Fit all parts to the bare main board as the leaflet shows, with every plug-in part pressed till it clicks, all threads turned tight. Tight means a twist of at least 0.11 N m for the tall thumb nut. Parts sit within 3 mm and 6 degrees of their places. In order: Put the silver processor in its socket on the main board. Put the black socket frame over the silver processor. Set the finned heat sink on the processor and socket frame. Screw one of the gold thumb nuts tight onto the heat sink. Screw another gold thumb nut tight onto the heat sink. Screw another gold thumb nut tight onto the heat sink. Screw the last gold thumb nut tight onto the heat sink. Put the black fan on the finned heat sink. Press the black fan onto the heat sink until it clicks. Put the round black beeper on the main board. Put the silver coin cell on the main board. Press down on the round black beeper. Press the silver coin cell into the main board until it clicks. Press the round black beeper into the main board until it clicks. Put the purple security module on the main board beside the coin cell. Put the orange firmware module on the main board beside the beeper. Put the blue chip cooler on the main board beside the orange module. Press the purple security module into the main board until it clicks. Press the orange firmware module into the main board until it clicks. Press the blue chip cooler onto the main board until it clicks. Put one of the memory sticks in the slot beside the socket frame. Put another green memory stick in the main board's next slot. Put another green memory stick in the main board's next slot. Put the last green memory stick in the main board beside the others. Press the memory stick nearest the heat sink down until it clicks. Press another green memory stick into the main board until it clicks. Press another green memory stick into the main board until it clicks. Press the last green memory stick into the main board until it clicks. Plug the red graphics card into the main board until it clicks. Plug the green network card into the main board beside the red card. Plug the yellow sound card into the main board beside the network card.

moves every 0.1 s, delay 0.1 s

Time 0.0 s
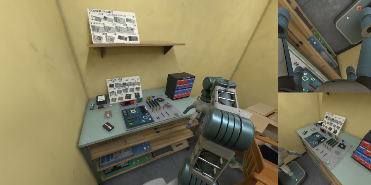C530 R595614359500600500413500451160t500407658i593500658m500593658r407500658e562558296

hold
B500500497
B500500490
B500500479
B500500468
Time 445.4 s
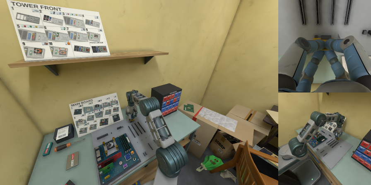C530 R482667422498600503404497526007t500488658i513500658m500514658r486500658e515584357

Rt500518491i479500487m500476486r524500486
Rt500532479i461500466m500457466r543500465
Rt500540467i451500444m500448445r552500446
Ri452500446m500450447r549500448
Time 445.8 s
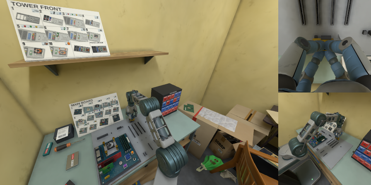C530 R482667422498600503404497526000t500491657i509500657m500510656r490500656e515584357

Ri452500447m500451448
R500497500i453500448
R500492500
R500485500
R500479500
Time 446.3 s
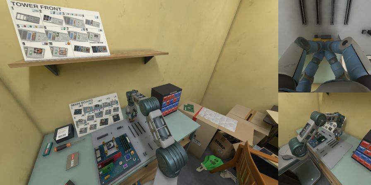C530 R482665422498600503404497526000t500491656i509500657m500510656r490500656e515583357

R498478494
R495483483
R492487468
R489489456
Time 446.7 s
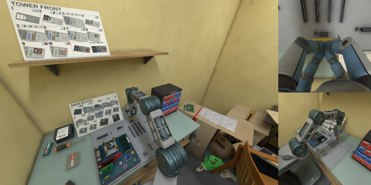C530 R481657417498600503404497526000t500491656i509500657m500510656r490500656e516578351

R487490449
R486490446499499500500
R487490446
R487490446498500499500
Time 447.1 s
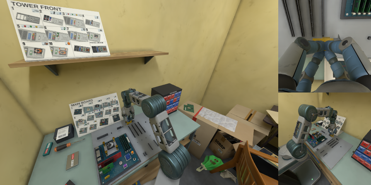C530 R475653396498600504403497525000t500491656i509500657m500510656r490500656e519568336

R486490446
R485490446
R486490446
R486490446
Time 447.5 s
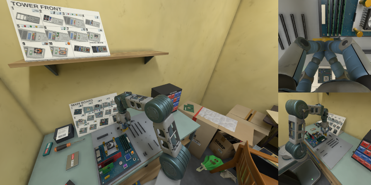C530 R469649373499600503403498526000t500491656i509500657m500510656r490500656e523563324

R486490447498499499500
R486490446
R486490446t501538467i453500449m501451448r548500449
R486490446498500500500e505499486
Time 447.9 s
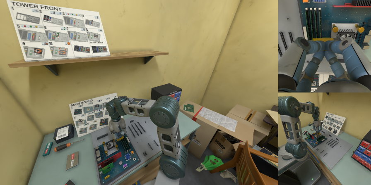C530 R464645350499600502403499525000t500491656i509500657m500510656r490500656e526560316

R486490447
R486490446
R485492447t501538467m501451448
R486495448t501538467m501451448
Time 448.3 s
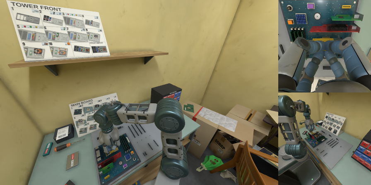C530 R458641327499600501403499525000t500491656i509500657m500510656r490500656e526559311

R489504456498500499500t501538467m501451448
R492520470t501538467m501451448
R495532484t501538467i453500450m502451448
R498536494t501538467m502451448
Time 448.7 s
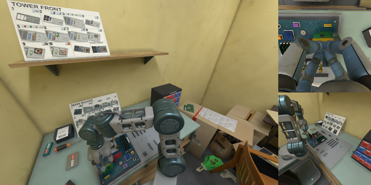C530 R454643312500600500403500525000t500491656i509500657m500510656r490500656e523559311

R500532499t501538467m502451448
R500525501t501538467m502451448r548500450
R500515501t501538467m502451448
Rt501538467m502451448
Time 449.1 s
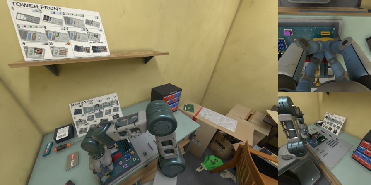C530 R453658310501600499403501525000t500491656i509500657m500510656r490500656e517561310

Rt501538467m502451448
R500500500t501538467m502451448
R500500500t501538466m502451448
R501502499t501538466m502451448
R502504498501500501500t501538466m502451448
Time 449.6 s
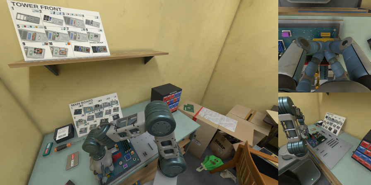C530 R453659310500600499403500525000t500491656i509500657m500510656r490500656e517561310

R502506498502501501500t501538466m502451448
R501506499501501500500t501538466m502451448
R500507500t501538466m502451448
R500507500t501538466m502451448
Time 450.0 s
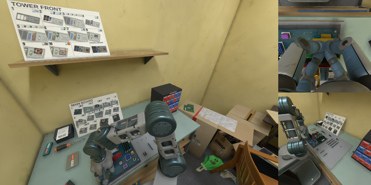C530 R454661310500600501403499526000t500491656i509500657m500510656r490500656e517561310

R500505500t501538466m502451448
R500503500t501538466m502451448
Rt501538466m502451448r548500451
Rt501538466m502451448
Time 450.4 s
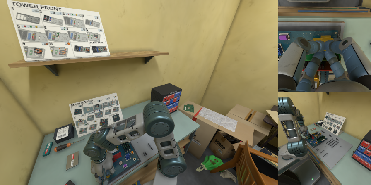C530 R454663310500600501403500526000t500491656i509500657m500510656r490500656e516561310

Rt501538466m502451448
R500501500t501538466m502451448
R500503500t501538466m502451448
R500505500t501538466m502451448
R500508500t501538466m502451448
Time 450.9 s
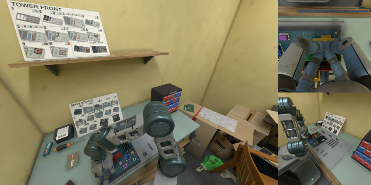C530 R453663310499600501403499526000t500491656i509500657m500510656r490500656e516562310

R500511500t501538466m502451448
R500513500t500537469i453500448r549500448
R500515500
R500516499
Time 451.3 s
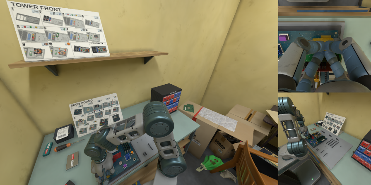C530 R453664310499600501404499526000t500491656i509500656m500509656r490500656e515562310

R500517499
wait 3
R500514500
R500511500
R500508499
R500505499
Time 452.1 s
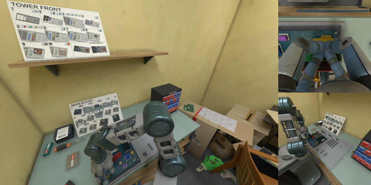C530 R453663310499600501403499526000t500491656i509500656m500510656r490500656e515562310

R500504499
hold
R500503499
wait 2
Rt500521486i471500478m500470478r530500478
Rt500499500i501500500m500500501r500500501
Rt500498500i502500500m500502500r498500500
Rt500496500i504500500m500504500r496500500
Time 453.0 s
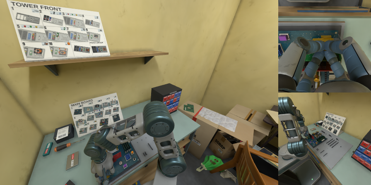C530 R453663310499600501403499526003t500489657i511500657m500511657r489500657e516561310

Rt500494499i506500499m500507499r494500499
R500503500t500492500i507500500m500508500r493500500
Ri506500500m500508500r492500500
Rt500497501i503500501m500503501r497500501
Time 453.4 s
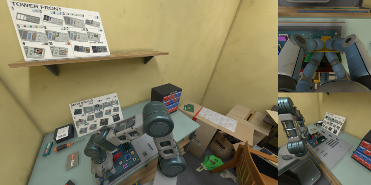C530 R454664310500600501403500526016t500482656i517500657m500518656r482500657e515562310

R499497500
R499491500
R503486503
R510483509
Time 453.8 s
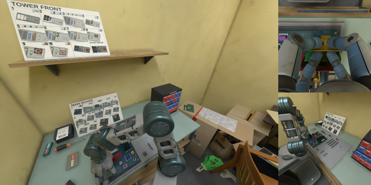C530 R454662310500600501403499526020t500481657i519500657m500520657r480500658e518561310

R518484516m500499500
R525490522
R526496523
R521498519
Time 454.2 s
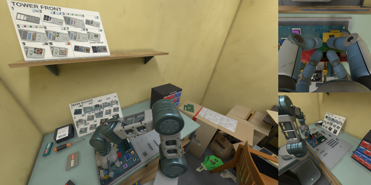C530 R460656316499600501403499526020t500481657i519500657m500519657r480500658e525559310

R513499512
R506499505
hold
hold
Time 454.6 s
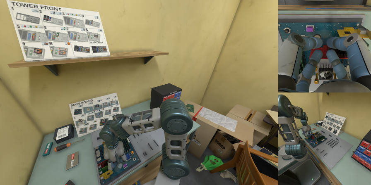C530 R467656321500600501403499526019t500481657i519500657m500519657r480500658e531559310

hold
R504489505t500488500i512500500m500513500r488500500
R510478510t500476500i524500500m500524500r476500500
R521471518t500477500i524500500m500524500r476500500
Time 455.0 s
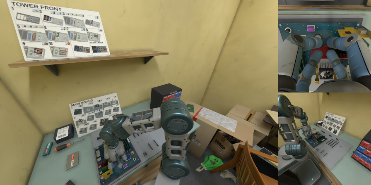C530 R468653323500600501403499526030t500475657i524500658m500524658r476500658e535558310

R529472526t500485500
R536479533
R541487538
R544490540
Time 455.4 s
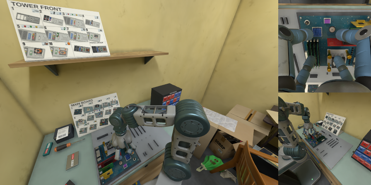C530 R479643332499600501403499526069t500456657i544500658m500544658r456500658e544558307

R544491540500500499500
R543492538
R540492537500500499500
R532494530
